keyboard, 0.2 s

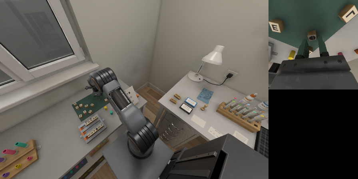R -322 693 527, 0 100 0, 1 0 100, 30. Base. Camera 742, 0 75 66, 100 0 0

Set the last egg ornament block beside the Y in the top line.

> f2
